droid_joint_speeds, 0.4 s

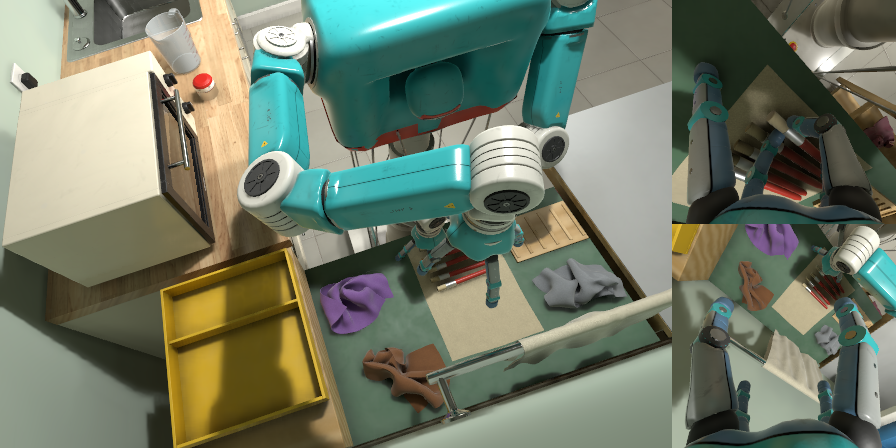R joints 90 32 -51 81 91 -112 -22, 476 -88 1208, 0 0 -100, 0 100 0, 126, tips 0 -73 123, 72 0 123, 0 72 123, -72 0 123. L joints 35 -3 -71 79 30 -94 80, 271 -44 767, 0 7 -100, -100 -2 0, 8, tips 0 14 122, 85 0 117, 0 -8 123, -78 0 121. Torso joints 539. Base. Camera 670 -264 1773, -48 0 -88, 25 96 -14

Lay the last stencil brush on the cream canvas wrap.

[0.00, 0.00, 0.00, 0.00, 0.00, 0.00, 0.00, 0.00, 0.000, 0.000, 0.000, 0.000, 0.000, 0.000, 0.000, 0.000, 0.000, 0.000, 0.000, 0.000, 0.00, -0.01, 0.00, -0.01, 0.00, 0.01, 0.00, 1.00, 0.000, 0.020, 0.015, 0.000, 0.000, 0.000, 0.000, -0.030, 0.030, -0.004, 0.000, -0.001, 0.000, 0.000, 0.000, 0.000]
